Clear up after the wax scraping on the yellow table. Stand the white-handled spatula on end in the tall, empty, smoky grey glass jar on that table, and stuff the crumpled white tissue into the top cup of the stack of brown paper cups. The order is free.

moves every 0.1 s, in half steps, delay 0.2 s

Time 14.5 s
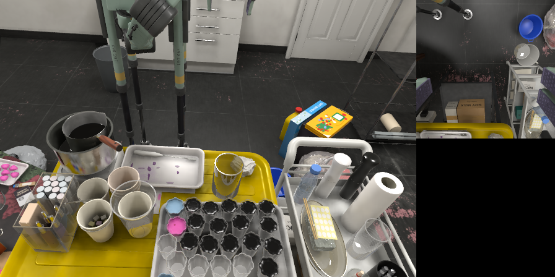C545 R521585489500600500600500500120e468568431

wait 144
R484516458500516500460
R468530418500532500460
R458538392500540500460
R460536397500540500460
R460538397500540500460e403534468
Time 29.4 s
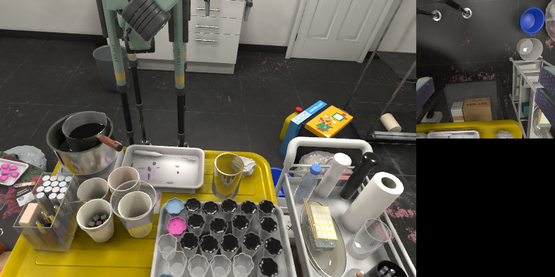C545 R517589478500600500599500486110e457573424

R459538395500542500460e398528479
R457538394499540502460e389510495
R461538395499540502460e396510502
R460538397497540501461e401502511
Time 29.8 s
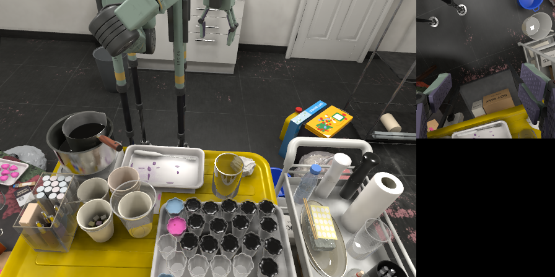C545 R509597457500600501591500458074e436579419

R460538397498540499500e409502517
R460536397498540499500e424508514
R460536397500540500500e440520508
R462536398500540500500
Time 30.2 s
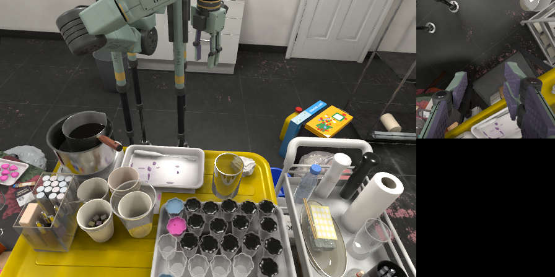C545 R500605436500600500575500434037e417580422

R460538397497540501500
R460538397497540501500
R462538398498540499500
R463538401498540499500e474504510
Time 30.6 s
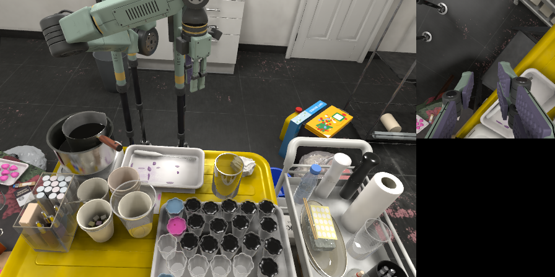C545 R492613415500600500553500415030e408585423

R464542403498540499500e478488516
R468550414497540501500
R473562423497542501500
R480574441500540500500
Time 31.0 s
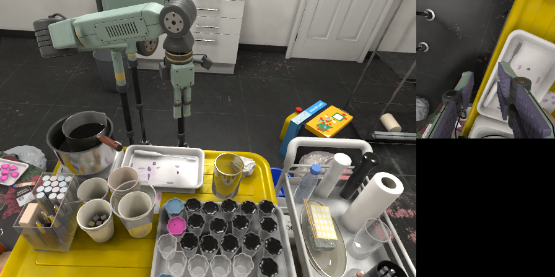C545 R484621394500600501527501404030e403586425

R483578453498538499500
R492552474498524499500
R500522491
hold
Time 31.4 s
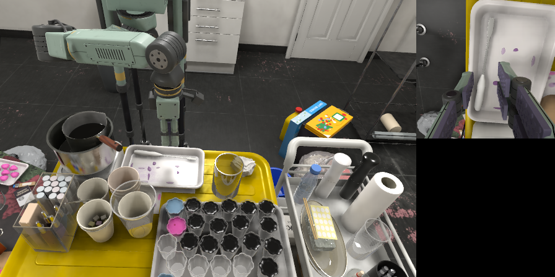C545 R480636383500600501500501400030e401591423

hold
hold
hold
hold
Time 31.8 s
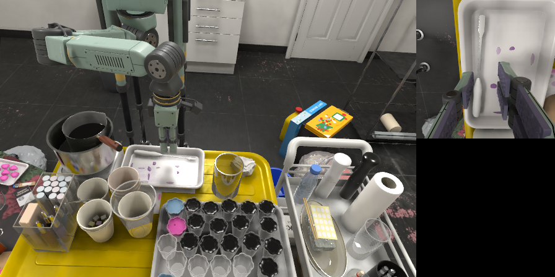C545 R480637383500600500499500400030e401591423

hold
hold
hold
hold
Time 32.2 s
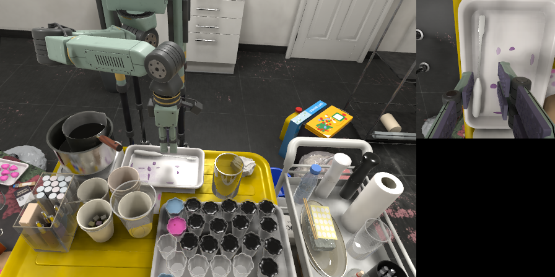C545 R480637383500600500499500400030e401591423

hold
hold
hold
hold
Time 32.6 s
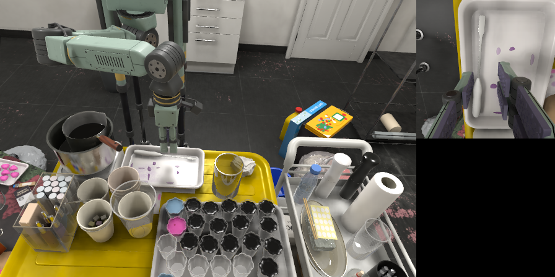C545 R480637383500600500499500400030e401591423

hold
hold
hold
hold
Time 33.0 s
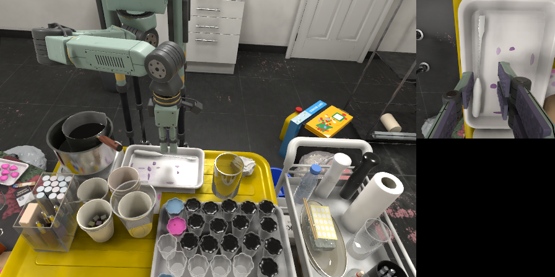C545 R480637383500600500499500400030e401591423

hold
hold
hold
hold
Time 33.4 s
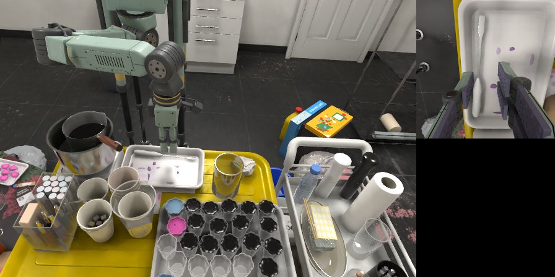C545 R480637383500600500499500400030e401591423

hold
hold
hold
hold
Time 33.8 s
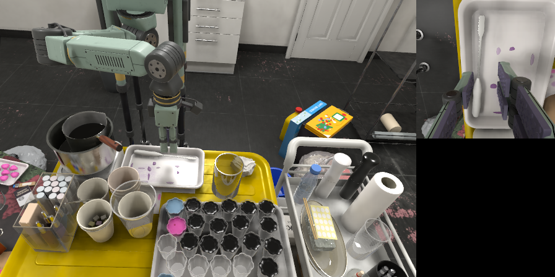C545 R480637383500600500499500400030e401591423

hold
hold
hold
hold
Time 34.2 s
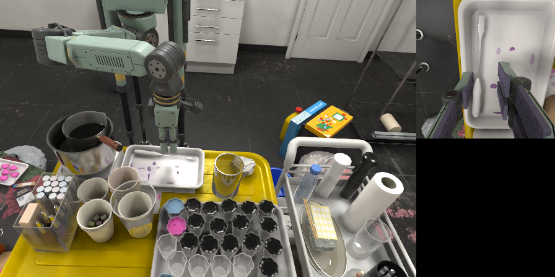C545 R480637383500600500499500400030e401591423

hold
hold
hold
hold
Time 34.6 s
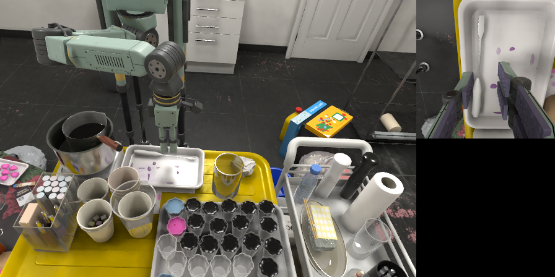C545 R480637383500600500499500400030e401591423

hold
hold
hold
hold
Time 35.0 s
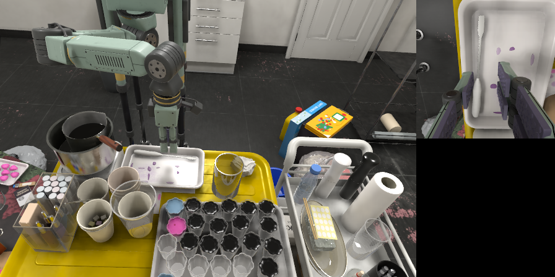C545 R480637383500600500499500400030e401591423

hold
hold
hold
hold
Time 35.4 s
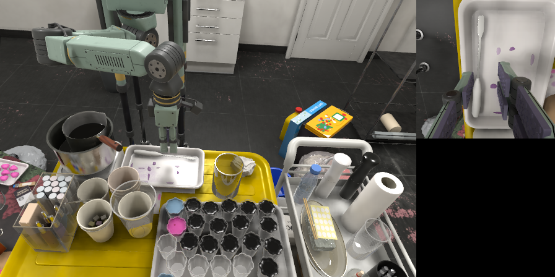C545 R480637383500600500499500400030e401591423

hold
hold
hold
hold
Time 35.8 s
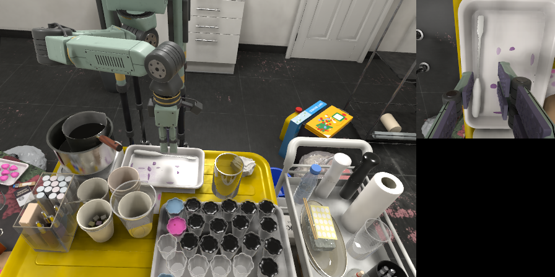C545 R480637383500600500499500400030e401591423

hold
hold
hold
hold
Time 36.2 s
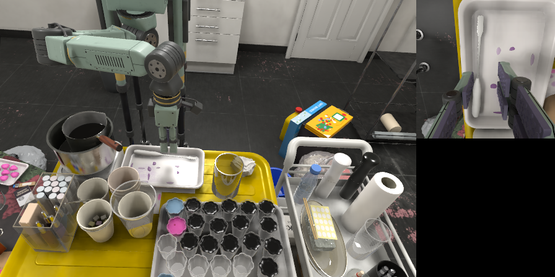C545 R480637383500600500499500400030e401591423

hold
hold
hold
hold
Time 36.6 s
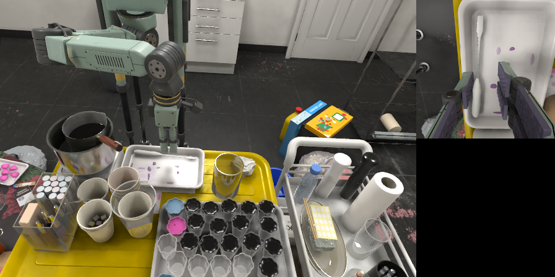C545 R480637383500600500499500400030e401591423

hold
hold
hold
hold
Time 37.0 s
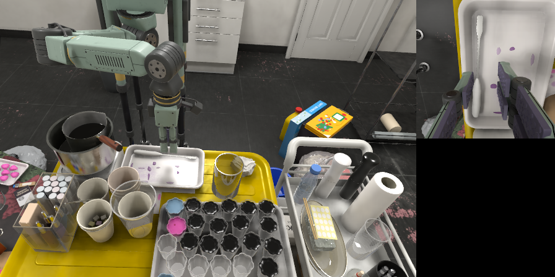C545 R480637383500600500499500400030e401591423

hold
hold
hold
hold
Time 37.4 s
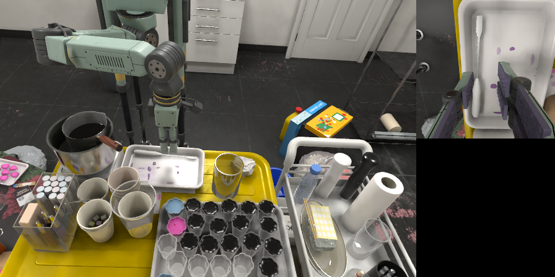C545 R480637383500600500499500400030e401591423

hold
hold
hold
hold
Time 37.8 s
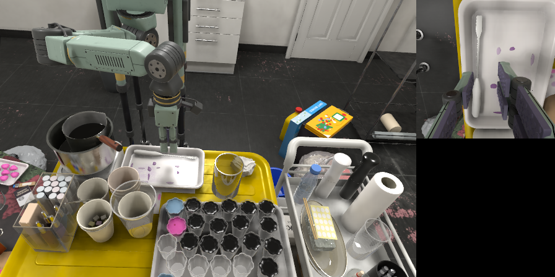C545 R480637383500600500499500400030e401591423

hold
hold
hold
hold
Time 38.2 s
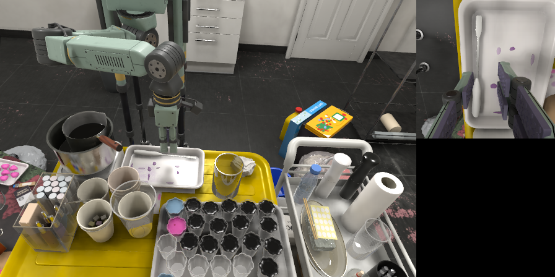C545 R480637383500600500499500400030e401591423

hold
hold
hold
hold
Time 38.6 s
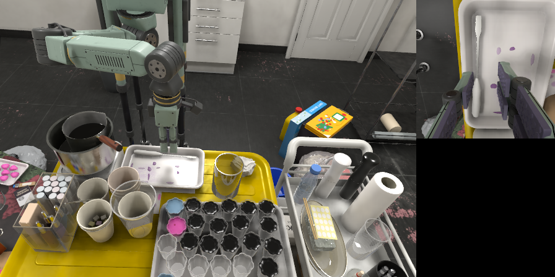C545 R480637383500600500499500400030e401591423

hold
hold
hold
hold
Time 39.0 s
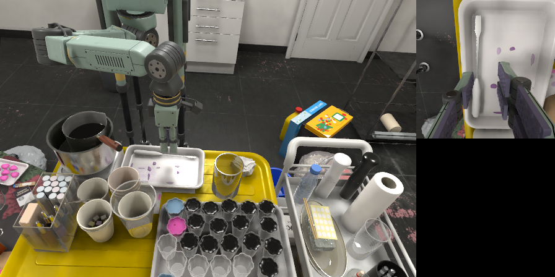C545 R480637383500600500499500400030e401591423

hold
hold
hold
hold
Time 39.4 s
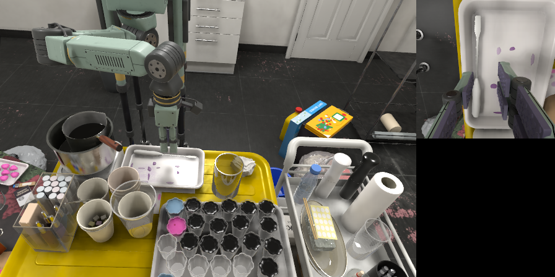C545 R480637383500600500499500400030e401591423

hold
hold
hold
hold
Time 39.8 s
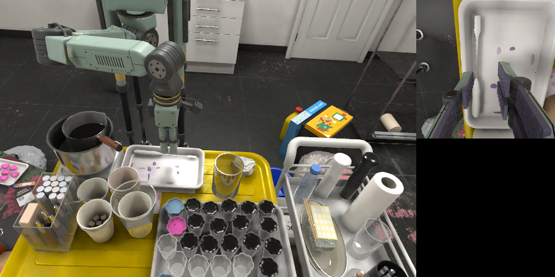C545 R480637383500600500499500400030e401591423

hold
hold
hold
hold
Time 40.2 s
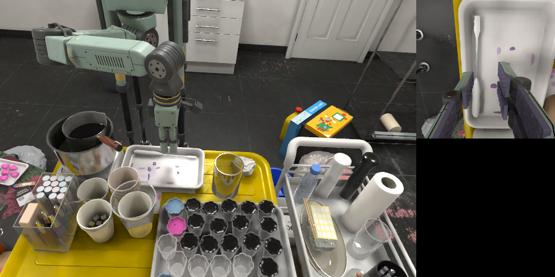C545 R480637383500600500499500400030e401591423

hold
hold
hold
hold
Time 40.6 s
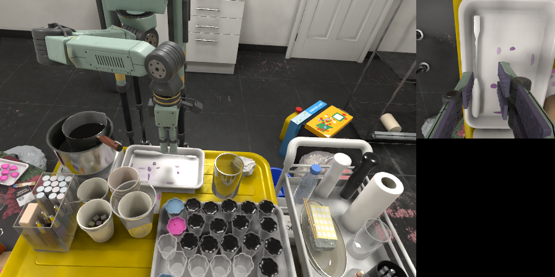C545 R480637383500600500499500400030e401591423

hold
hold
hold
hold
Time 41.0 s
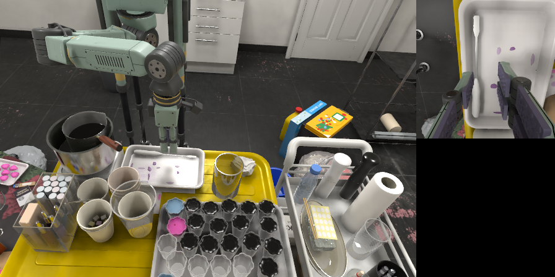C545 R480637383500600500499500400030e401591423

hold
hold
hold
hold
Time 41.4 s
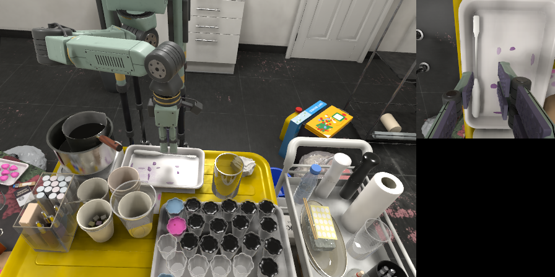C545 R480637383500600500499500400030e401591423

hold
hold
hold
hold
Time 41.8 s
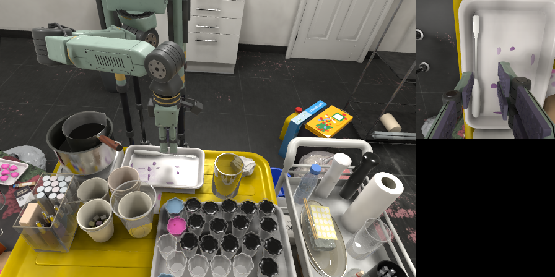C545 R480637383500600500499500400030e401591423

hold
hold
hold
hold
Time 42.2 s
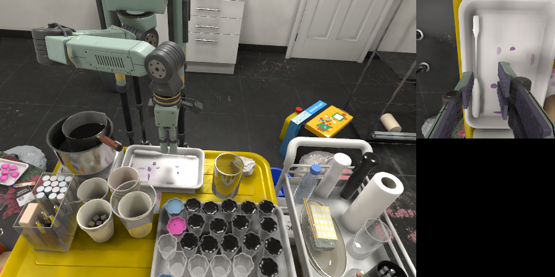C545 R480637383500600500499500400030e401591423

hold
hold
R498520499
R499540497
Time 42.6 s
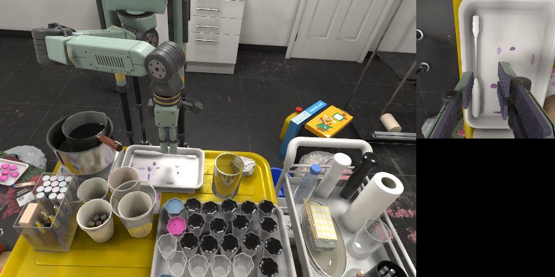C545 R480637383500600500499500400030e401591423

R499552497
R499550497
R498540499
R499534497
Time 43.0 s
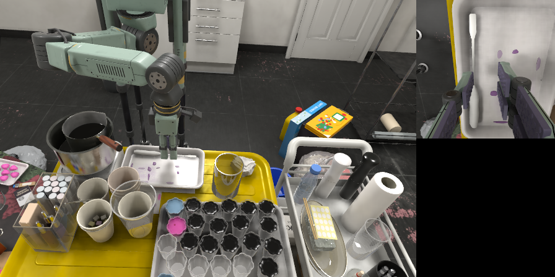C545 R480646382500600500499500400030e400595423

R501524498
R500516500
R500508500
hold
